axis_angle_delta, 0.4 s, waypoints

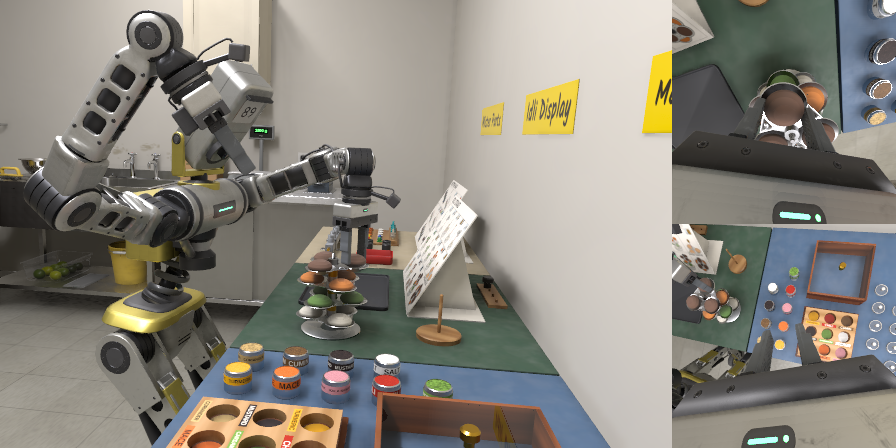R 369 -455 391, 50 29 -82, 50 -86 0, 32. L 459 -69 174, 0 0 -100, -37 -93 0, 52. Base. Camera 688 -1154 441, -24 96 -17, 97 25 4

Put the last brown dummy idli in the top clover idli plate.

right position: 0.0 0.0 0.0
left position: 0.0 0.1 -0.5; rotation: -0.66 -0.74 0.13 0.1; gripper: 4.6
base: 0.0 0.0 0.0
